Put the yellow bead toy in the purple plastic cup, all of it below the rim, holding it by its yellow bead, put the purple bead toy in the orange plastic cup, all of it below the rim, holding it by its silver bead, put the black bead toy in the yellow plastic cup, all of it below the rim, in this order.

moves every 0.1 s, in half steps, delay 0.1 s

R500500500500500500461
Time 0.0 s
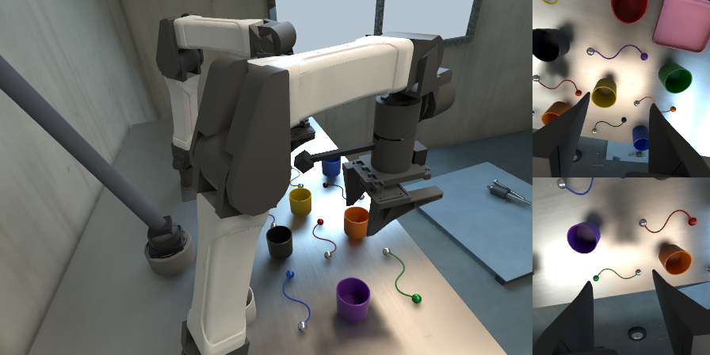C534 R533588343498600500473499596075 L494588398498600500475499597075

R492500503501496498500 L503500510
R479502509501492496500 L505500524499500497500
R455504514502482494500 L508500549500500496500
R433504521503474493500 L511498574
R409506528504468491500 L514496598500500496500
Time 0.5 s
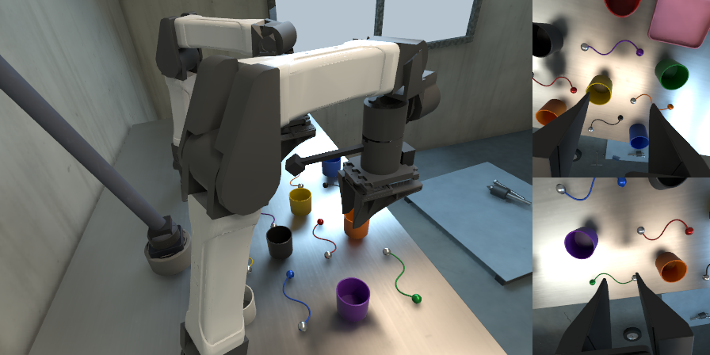C534 R528589345499600501467499594036 L496588404499600500474499597075

R394512533504464491500 L517496613
R381516534504460491500 L522496623500502496500
R378518535504460491500 L528498623500502496500
R377520532504460491500 L526496623498502495500
R380524529504460491500 L522494621
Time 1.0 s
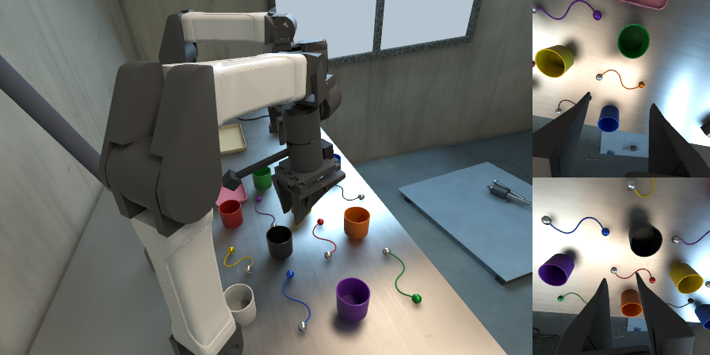C534 R499593354505600505437499578036 L502588432501600500475500597075

R383532528501460492500 L519494613
R385542529499460491500 L516500599
R394552526499462491500 L508502577497500501500
R412562521499466493500 L505502552
R437568511496474494500 L505500530
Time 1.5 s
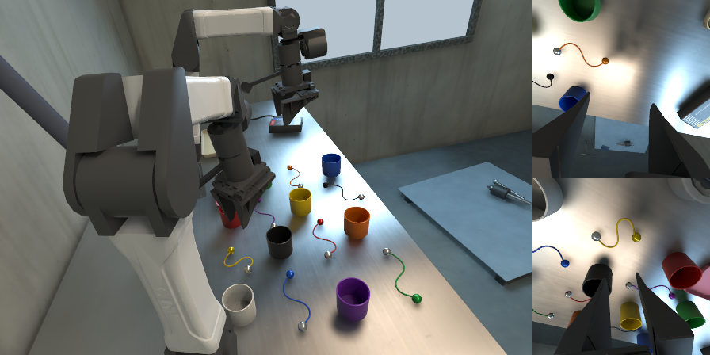C534 R476601361508599509418501557036 L504588452502600499474501597075

R460564503496478494500
R478550500498486495500
R490534498499490497500
R496522499
hold
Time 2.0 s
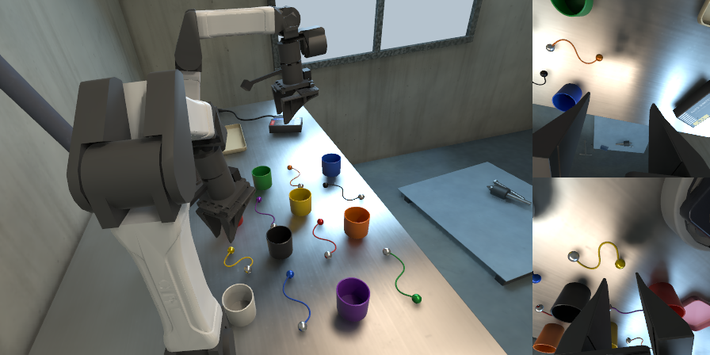C534 R469611363509599510411503546036 L505588455502600500474501597075

hold
hold
R503520497497498501500
R506532500499500504500
R506546500500500506500
R510554502500500506500
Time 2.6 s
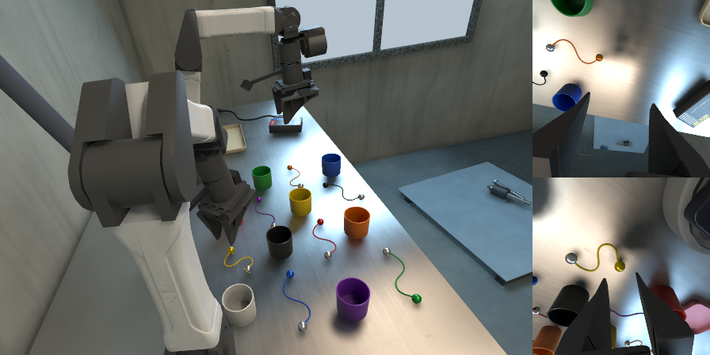C534 R469614363507599510411502545036 L505588455502600500474501597075

R509552499
R503546497
R500534494
R500522494
R500516494
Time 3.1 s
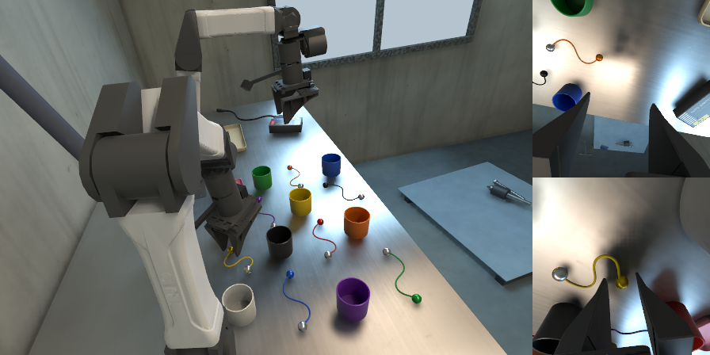C534 R470622363506599511411500546036 L505588455502600500474501597075

hold
hold
R500516494497500501464
hold
hold
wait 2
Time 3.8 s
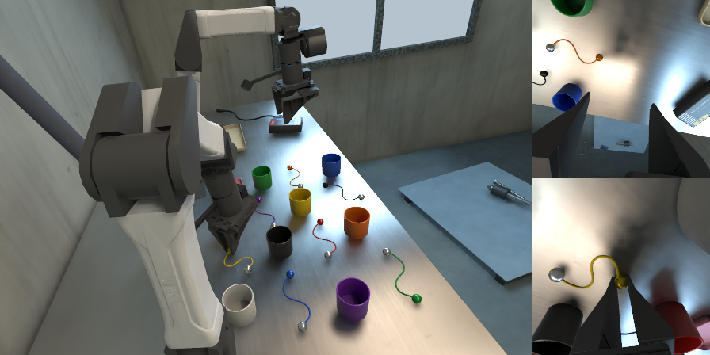C534 R470622364505599511411499546014 L505588455502600500474501597075

hold
R507492494501498498500
R510466496507496499500
R519436486510492497500
R525414476514488497500
R535398467516486498500
R540392460517484496500
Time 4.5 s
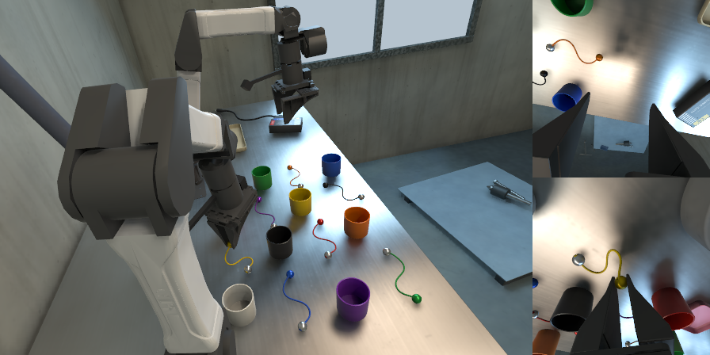C534 R474610359506598517408498539014 L505588455502600500474501597075

R541390458517484496500
R535388460517484496500
R528384468514484497500
R523380475514482497500
R529388477512482496500
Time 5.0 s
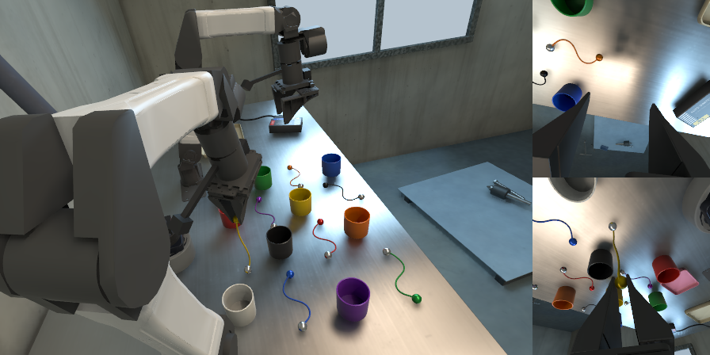C534 R482585351506596529404498527014 L505588455502600500474501597075

R538402474509482493500
R554428468505482487500
R567450462502478484500
R580476457497478481500
R592490453495476481500
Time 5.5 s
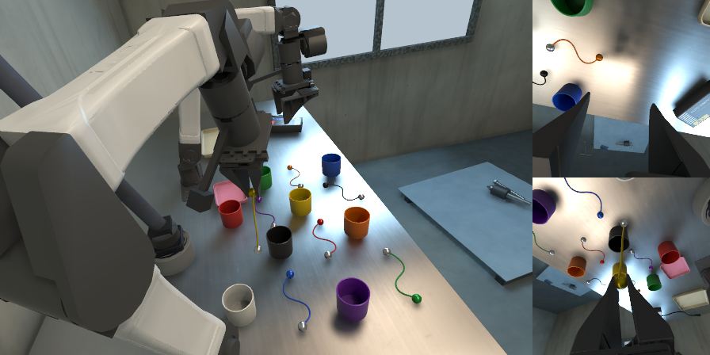C534 R493572345510594532401506513014 L505588455502600500474501597075

R602496455493476480500
R608496457490476481500
R602496457487476484500
R590496459484476487500
R574498465483476489500
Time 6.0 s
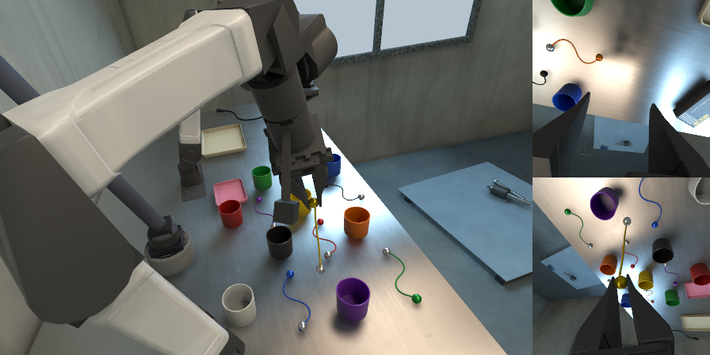C534 R518571333520595525403522492014 L505588455502600500474501597075

R560498475485478490500
R546496482489482491500
R537494489492488493500
R526494495496494494500
R516496498
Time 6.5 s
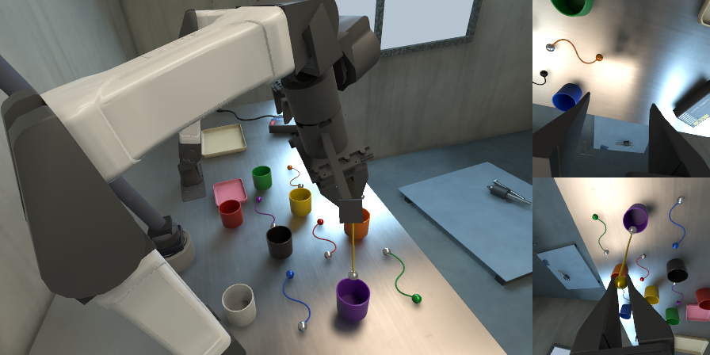C534 R527571329522596519406526478014 L505588455502600500474501597075

hold
hold
hold
hold
R505502498
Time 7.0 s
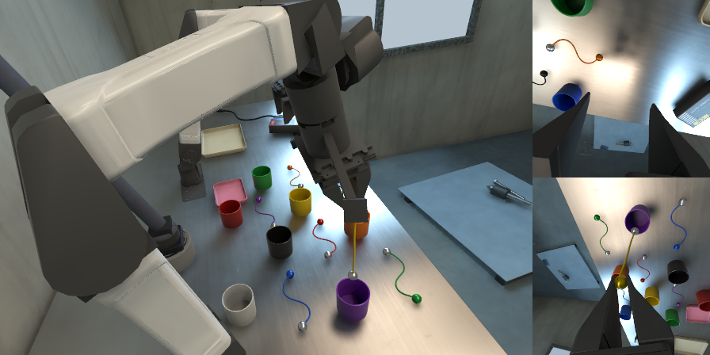C534 R528571329522596519406526477014 L505588455503600500474501597075

R502512494503500499500
R502526494504500501500
R501540496505500504500
R501554507504500510500
R502562516503500514500
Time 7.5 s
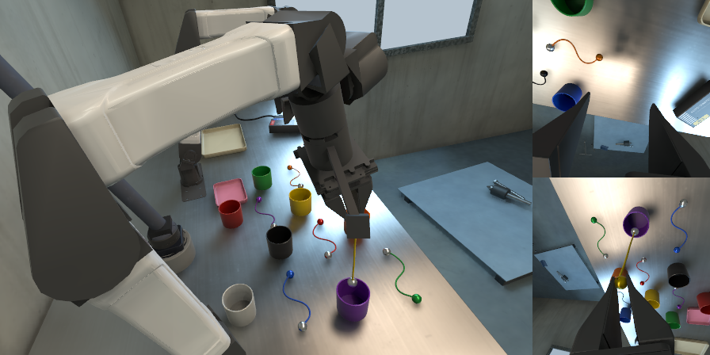C534 R528577329520596520405524478014 L505588455503600500474501597075

R502564516503498514500
R504566512506496513500
R500568506507496516500
R499570504508496516500
R497572501510496519500
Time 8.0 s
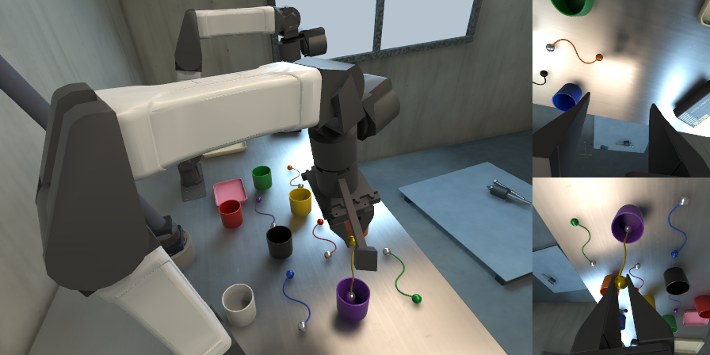C534 R528592332508596525404514477014 L505588455503600500474501597075

R498574499511496522500
R500572496509496521500
R500568489510498519500
R498560484507498514500
R499552480504498510500
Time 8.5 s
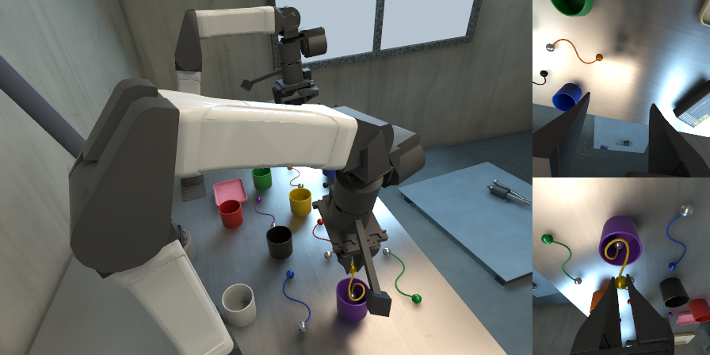C534 R527607330494595532403502476014 L505588455503600500474501597075

R499546480
R500542483
R500536485
R499532487
R499522491
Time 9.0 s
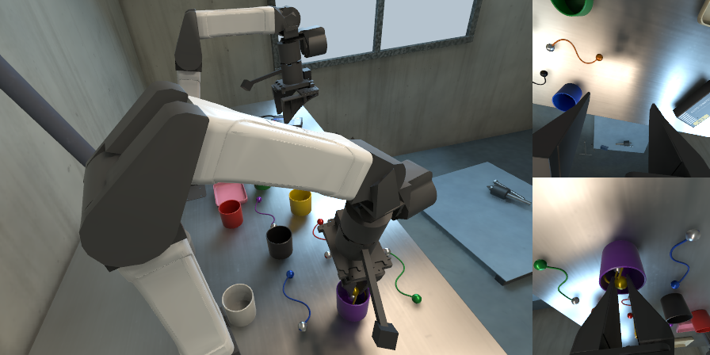C534 R528614326492594532403500475014 L505588455503600500474501597075

R500516496
hold
hold
hold
R498508499503500503510
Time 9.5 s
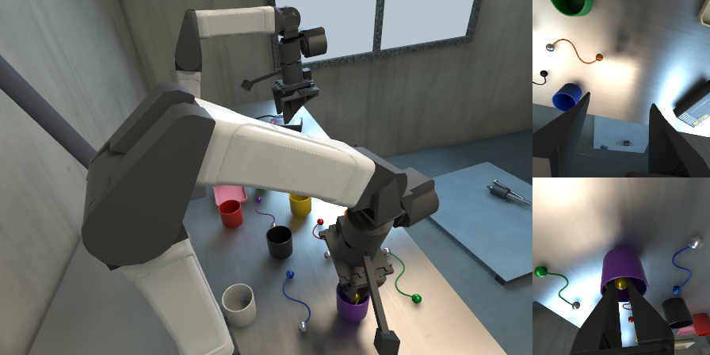C534 R528615326492594532403501475014 L505588455503600500474501597075

R498508499503500503508
hold
hold
R497504501
R499490502503500499500
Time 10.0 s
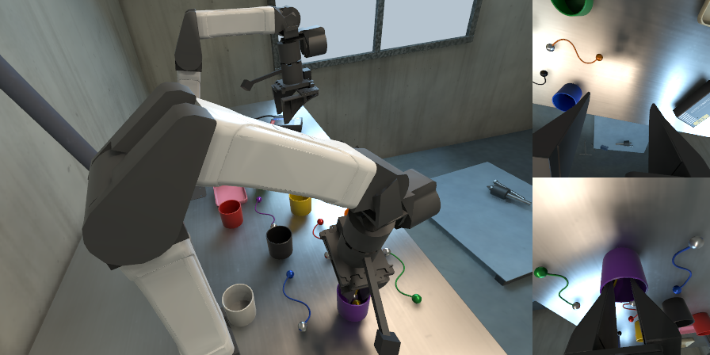C534 R528616326492594533403500475022 L505588455503600500474501597075

R504472501501500496500
R503452503496500494500
R503436503490500494500
R502436505479498494500
R500446504472498495500
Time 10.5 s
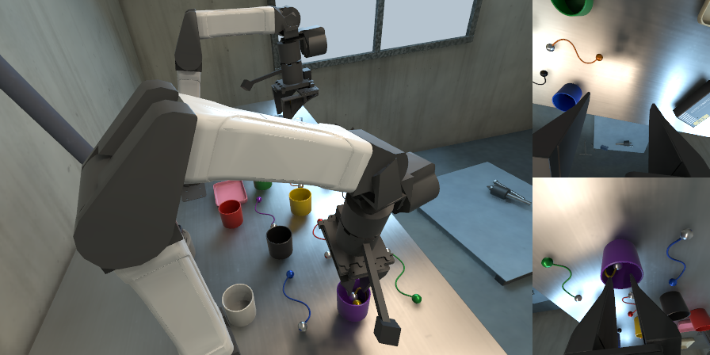C534 R528609326493596528403500475022 L505588455503600500474501597075

R501460503472500495500
R500476500479500498500
R500488500
hold
R501496503
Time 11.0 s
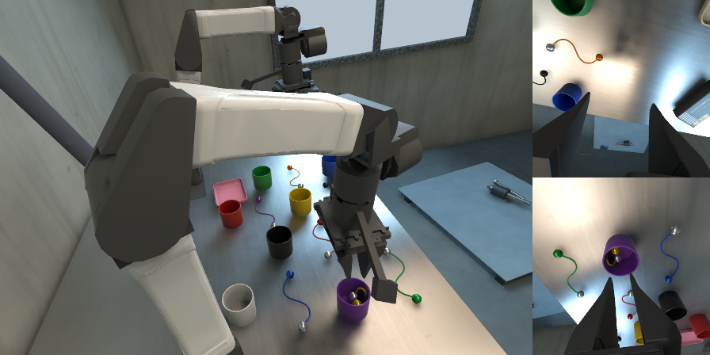C534 R528602326495599514403498474022 L505588455503600500474501597075

hold
R501496503496500499514
R499498513499500497500
R493498527
R480498550501502498500
R464498572
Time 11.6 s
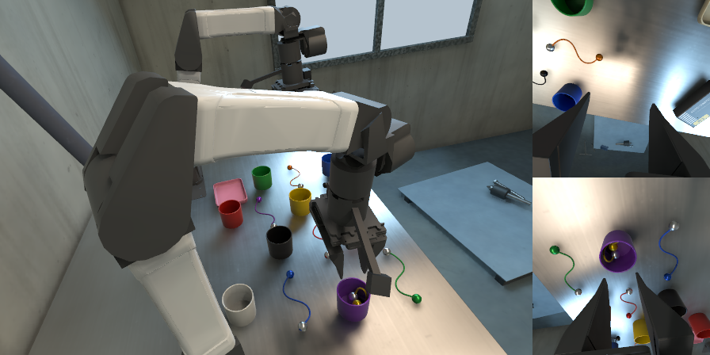C534 R525602330495599513403499474036 L505588455503600500474501597075

R452496593499502497500
R444492607
R439492613498504495500
R435494614
R435500612
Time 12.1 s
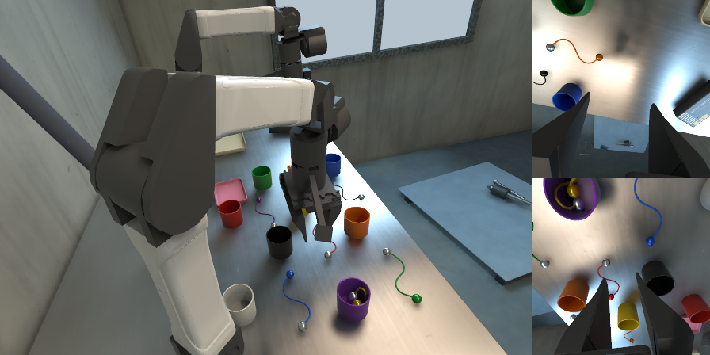C534 R512601353496599512403499476036 L505588455503600500474501597075

R435504614501502498500
R437514608501502498500
R440524596
R449544574499502497500
R462558552496502499500
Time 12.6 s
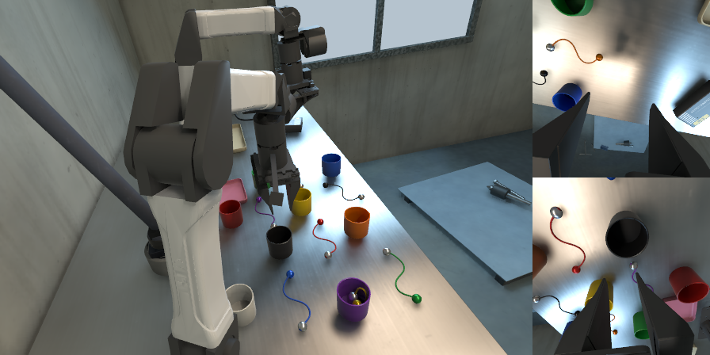C534 R499603373496599512403499477036 L505588455503600500474501597075

R477556531
R485550520
R493534508
R496524500
hold
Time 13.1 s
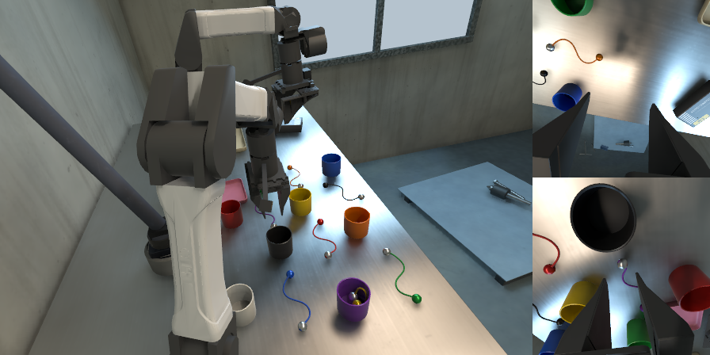C534 R495612379497599512403500477036 L505588455503600500474501597075

hold
R496522499
R496534499498502499500
R496548499
R494554498
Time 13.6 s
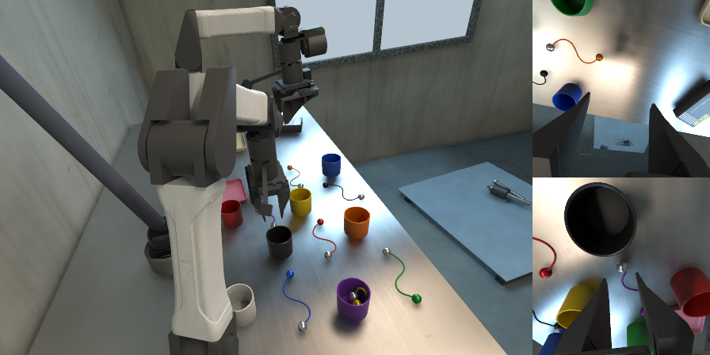C534 R494616380497599513402500478036 L505588455503600500474501597075

R494552498
R495544496
R497532497
hold
hold
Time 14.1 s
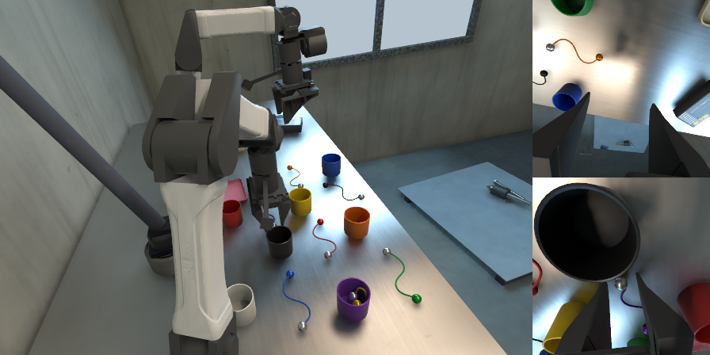C534 R494623380497599513402500478036 L505588455503600500474501597075

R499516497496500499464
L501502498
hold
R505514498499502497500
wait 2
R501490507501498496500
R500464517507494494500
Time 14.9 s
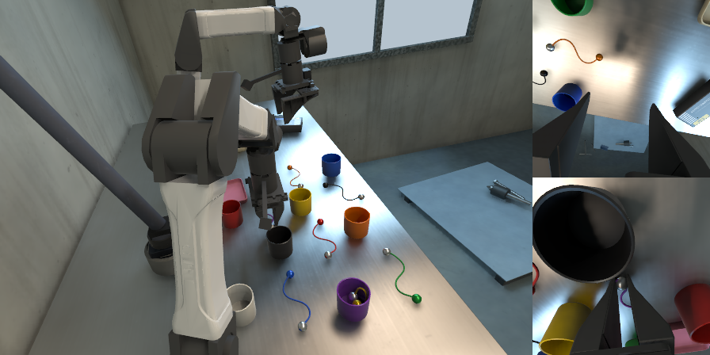C534 R493622379496599512403499478014 L505588455503600500474501597075

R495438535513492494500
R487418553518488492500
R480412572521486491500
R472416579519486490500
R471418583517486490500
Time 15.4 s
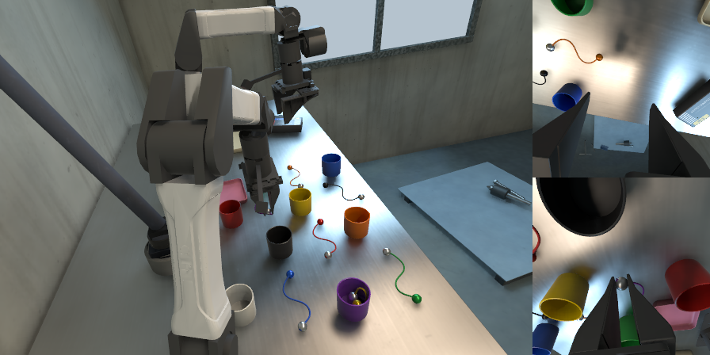C534 R490610389498598521404505471016 L505588455503600500474501597075

R473426578515486491500
R478426566514486493500
R483418552514486493500
R499402530516486492500
R517388507518486492500
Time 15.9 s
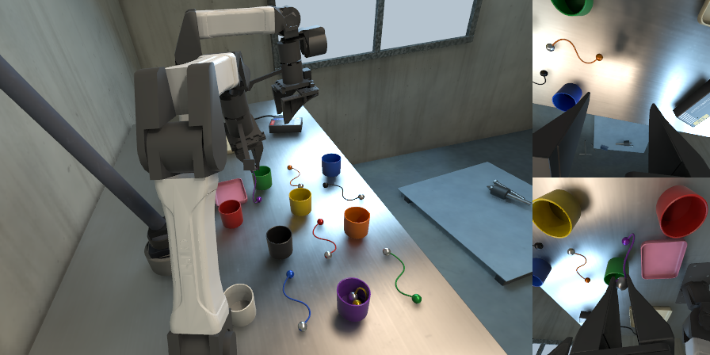C534 R486592404501594534408514464014 L505588455503600500474501597075

R529392486515484491500
R542400472512484487500
R560426457503482486500
R577454447498482484500
R591472440492480484500
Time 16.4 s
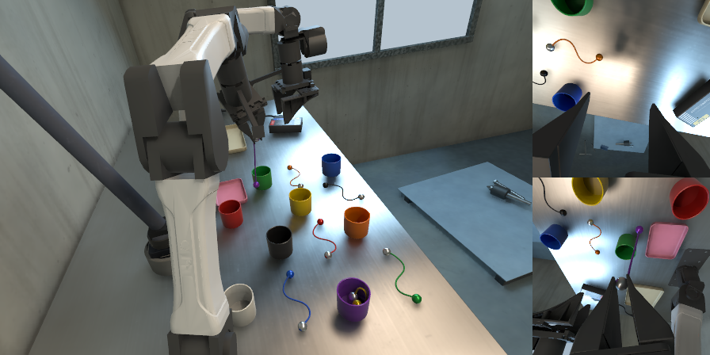C534 R495573400504592539415524452014 L505588455503600500474501597075

R599480436492478484500
R603488432490478483500
R606494429490478483500
R606496431490478483500
R605494432492478484500
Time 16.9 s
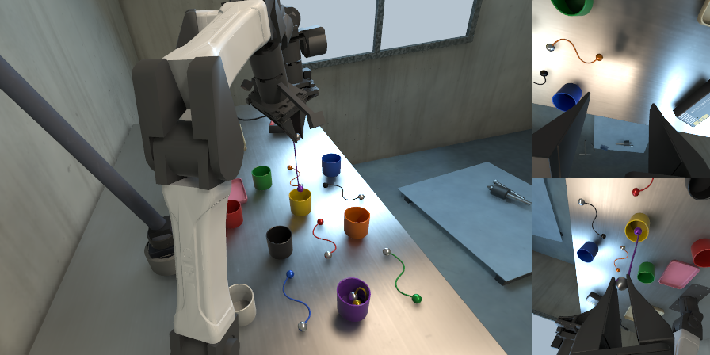C534 R518571387511594534429531437014 L505588455503600500474501597075

R596490438492478482500
R585488444493480480500
R570488455495480481500
R557490465494482483500
R543492474496486488500
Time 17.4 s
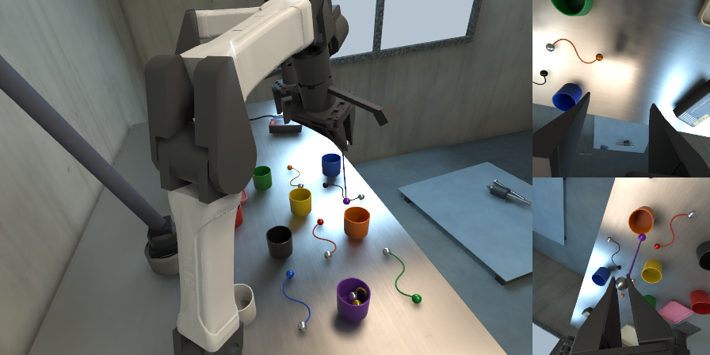C534 R537571376518594529443534425014 L505588455503600500474501597075

R529492482497490490500
R518492488
R509490493
hold
hold
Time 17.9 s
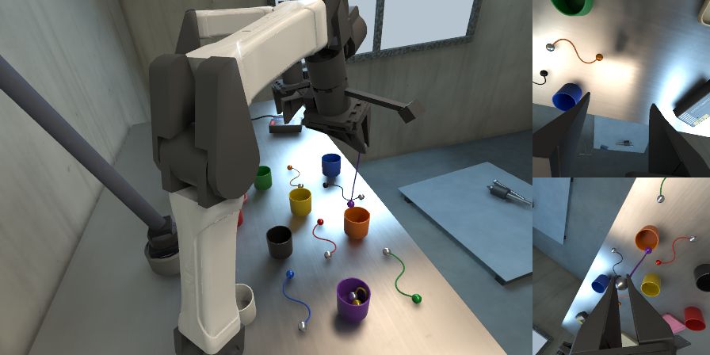C534 R542571373520594528450534420014 L505588455503600500474501597075

hold
hold
R507498494
R507508492501500498500
R507530492499500504500
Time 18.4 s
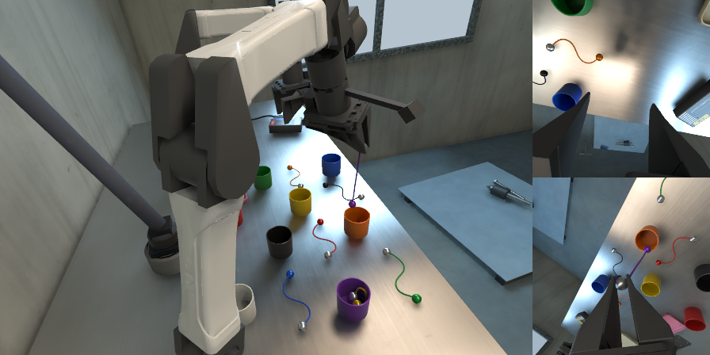C534 R543572372520594528450534420014 L505588455503600500474501597075

R509548493495500507500
R515560491494498509500
R518566488494498510500
R517568490493498512500
R511570494490498513500
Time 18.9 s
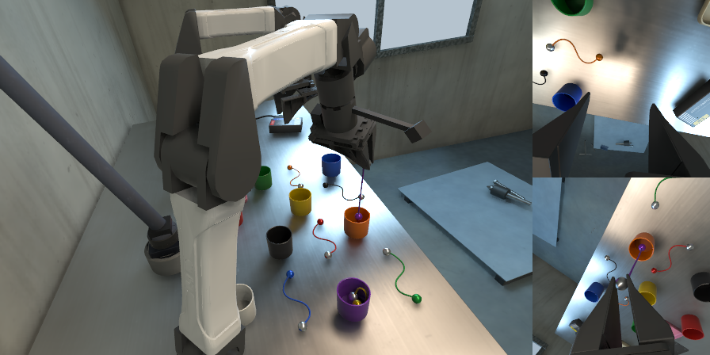C534 R545582370515596524449529419014 L505588455503600500474501597075

R506572496490498515500
R503574497489498517500
R503572499489498517500
R501570503488498519500
R493568508488498519500
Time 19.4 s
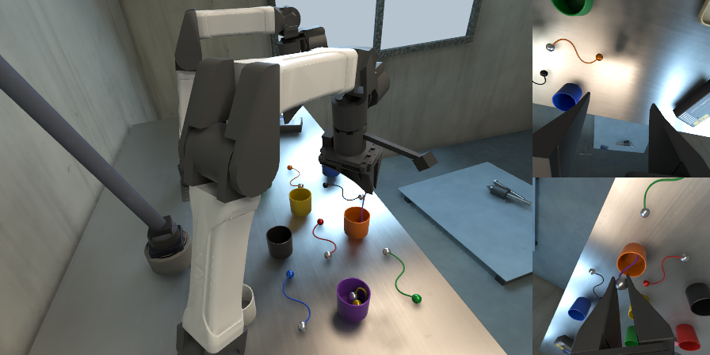C534 R546596369504599517448516416014 L505588455503600500474501597075

R484566513488500519500
R484560513492500514500
R486556514494500509500
R487552516
R485552511
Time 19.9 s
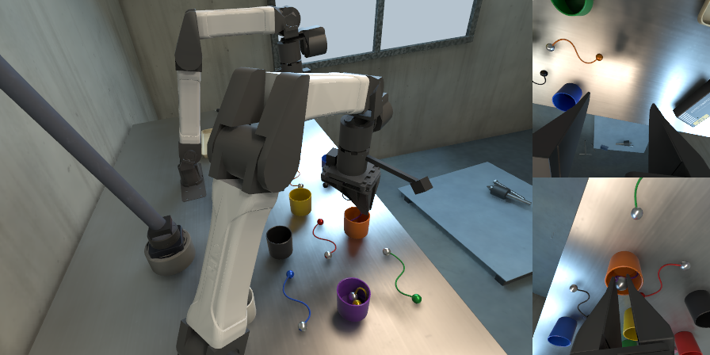C534 R543609371494599510447505416014 L505588455503600500474501597075

R487546506
R488540504
hold
R490520503
hold
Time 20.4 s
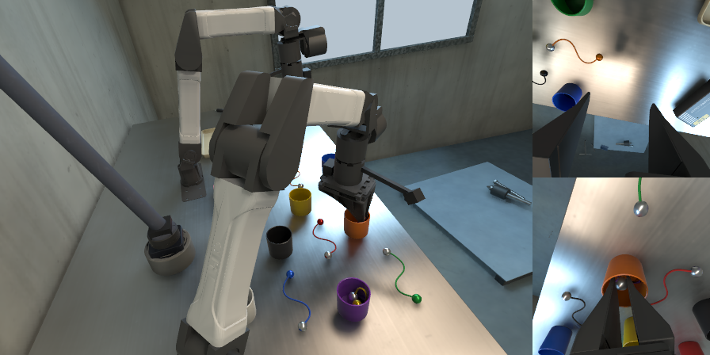C534 R542615372494599510447505415014 L505588455503600500474501597075

hold
R493514501499500504510
R493514501499500504508
hold
hold
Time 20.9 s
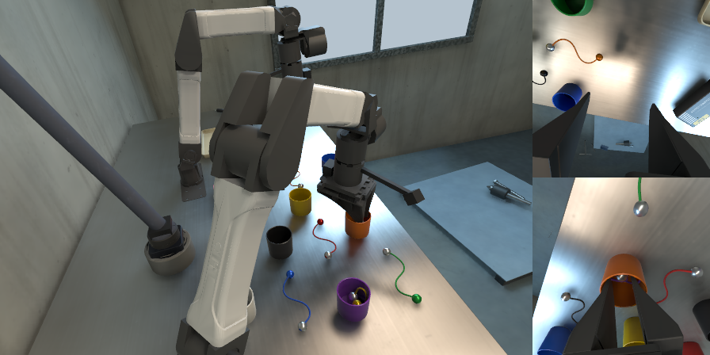C534 R542615372494599510447505415022 L505588455503600500474501597075

R493512501
R493494506501500503500
R494470510504500500500
R499444508506500500500
R502424505508498501500
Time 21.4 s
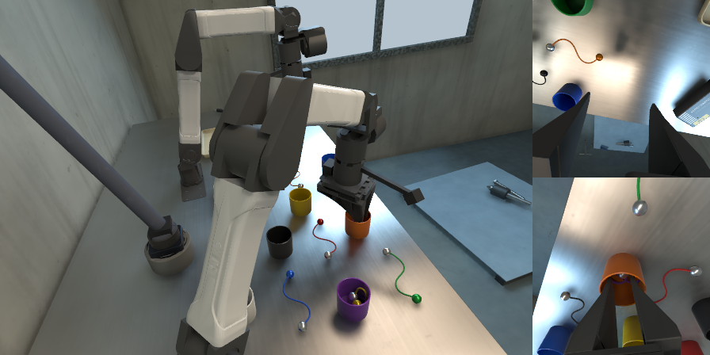C534 R542613373493599510447504415022 L505588455503600500474501597075

R501422503507498503500
R499440502505498504500
R501460498505500504500
R503476499
hold
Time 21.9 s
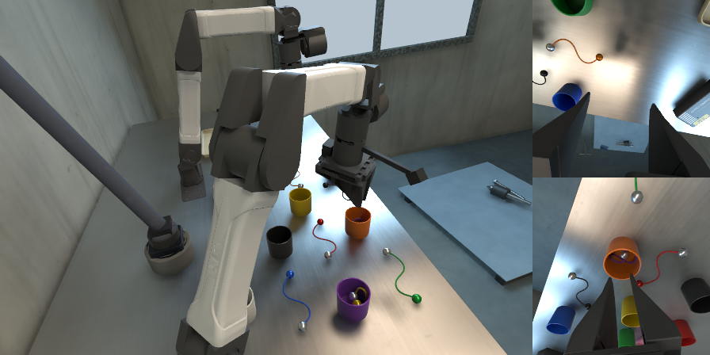C534 R541603373489599511448504415022 L505588455503600500474501597075

R502490501502500501500
hold
hold
hold
hold
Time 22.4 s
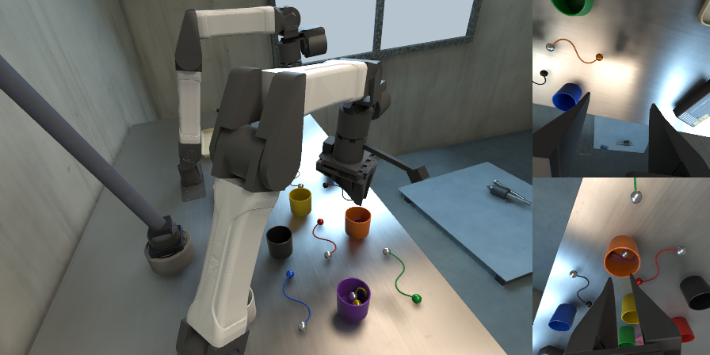C534 R541602373489599511448504415022 L505588455503600500474501597075

hold
hold
hold
hold
hold
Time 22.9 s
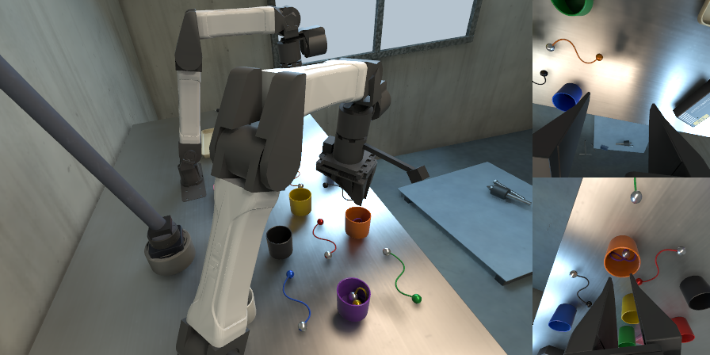C534 R541602373490599511448504415022 L505588455503600500474501597075

hold
hold
R505494493501506498540 L513506488499500497461
R506492485501512498540 L526508474500500496500
R505488476499520497540 L542512454502500494500
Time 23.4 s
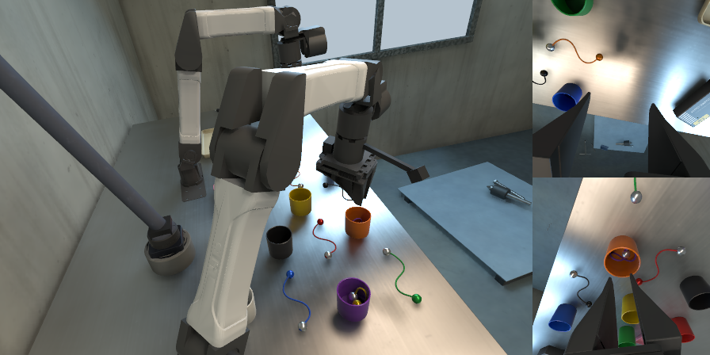C534 R542602372490599511446504416022 L506588454504600500474501597053

R505482467499528497540 L556514436502500494500
R504476463500536496540 L573516421504500491500
R505472457500542496520 L583516411504500489500
R505470455500546496500 L586520403503500488500
R506472453500546496500 L587524401503498488500
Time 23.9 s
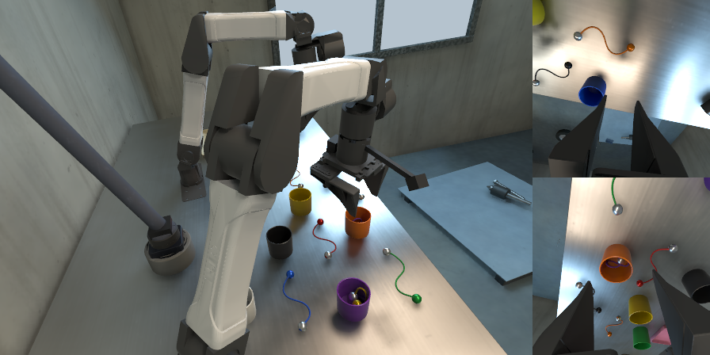C534 R542599365493599512427503432075 L519591437509600501475501597036

R502474447497548497500 L585530401504498489500
R499474444494548498500 L585534401504500489500
R498474445495548496500 L578540404504500489500
R499474450497548497500 L572546408506498491500
R497474449497546497500 L569554416504498491500
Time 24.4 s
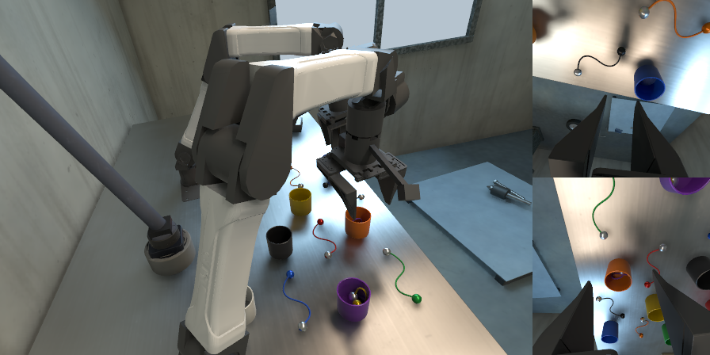C534 R542595355499599510408503462075 L537597415518598503475501597036

R499474450497546497500 L566560423504498489500
R497474449497546497500 L547568443
R497472449497546497500 L531568461504500495500
R498470452497544497500 L516550476
R500472457497540497500 L509530489501500496500
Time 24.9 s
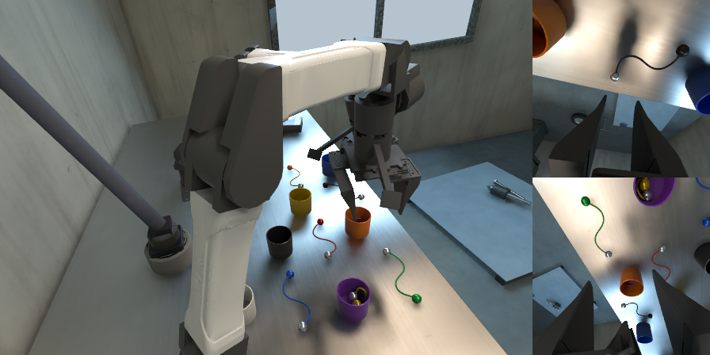C534 R542590346505600508400505496075 L548610401524597505474501597036

R501474466500532496500
R503476475500524496500
hold
L501502498
hold
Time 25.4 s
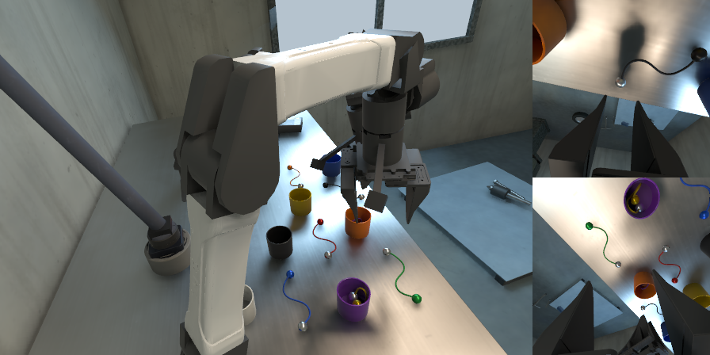C534 R542587340506600506401505515075 L548612401525597505475501597036

hold
L501520496502498501500
L504538495
L504554495
L503564497503500503500
L499564497
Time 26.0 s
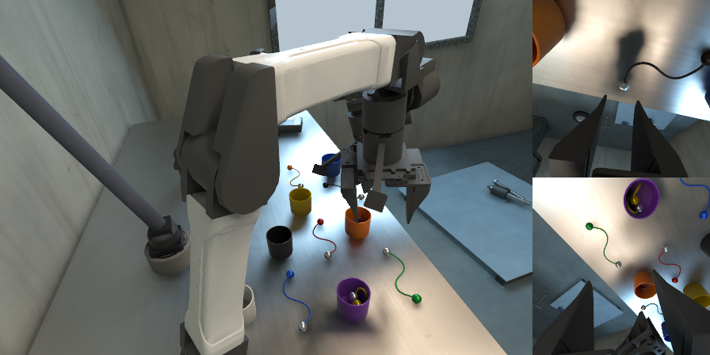C534 R542587340506600506401505515075 L550618400526597505474502597036

L496558499
L496542500
L497530501
L496522500
hold
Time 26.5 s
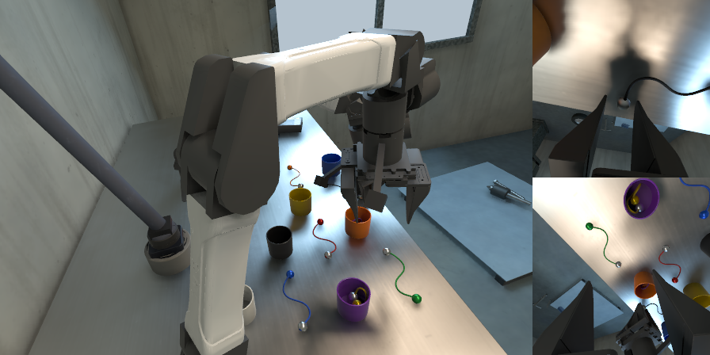C534 R542587340506600506401505515075 L550623400525597505474501597036

hold
hold
L496518500503500503464
hold
hold
hold
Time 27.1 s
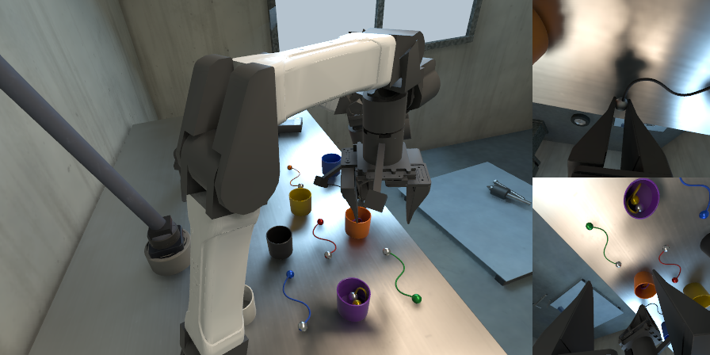C534 R542587340506600506401505515075 L550623400525597506474501597014

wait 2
L494494504499498502500
L489470511496496499500
L478444517493494495500
L468418530489492489500
L461400543488492487500
L450394549486492486500
